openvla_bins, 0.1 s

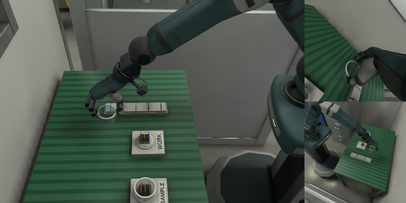R -139 32 838, -2 70 71, -99 6 -9, 49, tips 15 14 124, 25 78 125, 6 77 125. Base. Camera 713, 1 -70 -71

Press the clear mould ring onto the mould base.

145 134 122 128 125 125 90 128 128 128 128 128 128 128 128 128 128 128 128
